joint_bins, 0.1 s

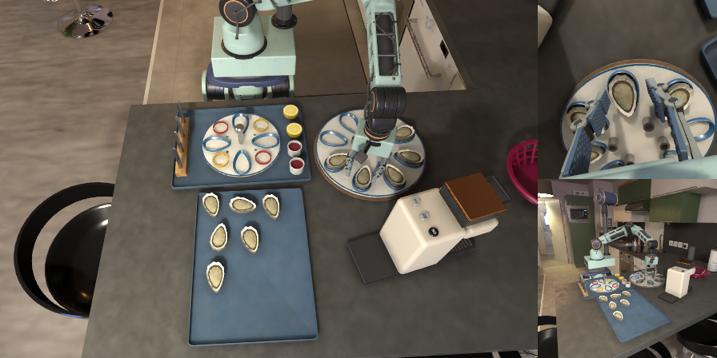R joints -75 64 -65 88 60 69 18, 480 330 79, 0 0 -100, -34 -94 0, 60. Torso joints 446. Base. Camera 1064 61 973, -54 1 -84, 3 100 -1

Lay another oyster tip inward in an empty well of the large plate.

137 126 129 130 126 126 110 110 128 128 128 128
